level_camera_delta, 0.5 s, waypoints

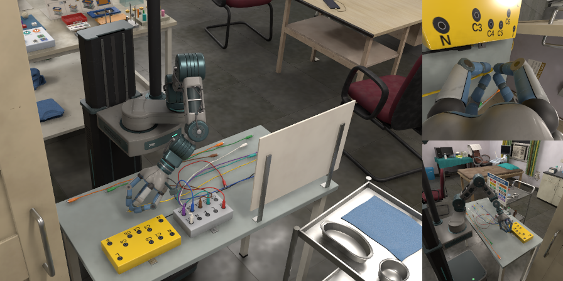R -208 1217 1245, -61 65 -44, -79 -55 28, 13, tips 0 -18 157, 16 0 155, 0 14 155, -18 0 157. Base. Camera 1289, 3 60 80, 100 -5 0

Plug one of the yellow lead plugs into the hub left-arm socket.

R532451485506446496498t500502499i500500500m500500500r504500498 B500500500
